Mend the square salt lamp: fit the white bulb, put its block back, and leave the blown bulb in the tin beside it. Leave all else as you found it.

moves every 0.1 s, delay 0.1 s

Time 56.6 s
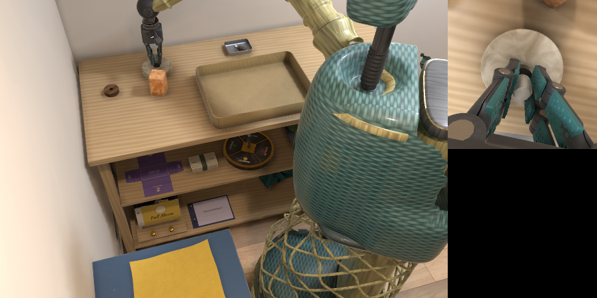C549 R426782624499600500400499495018e535673622

R500503498500554499500
R500503498500554499500
R500503498500550499500
R500503498500539499500
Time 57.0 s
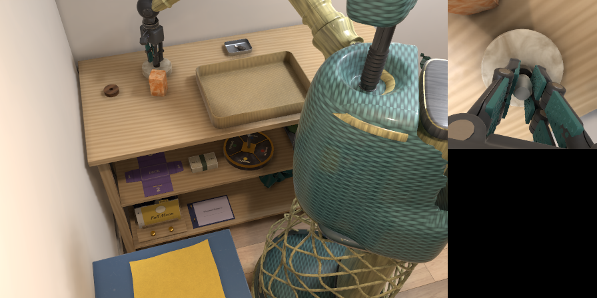C549 R426783624499600500427499568018e532667618

R500503498500526499500
R501503498499513499500
hold
hold
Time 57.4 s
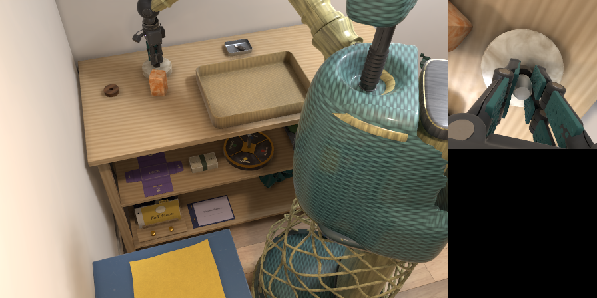C549 R426783624499600500461499592018e530664615

R500503498500500499513
hold
hold
hold
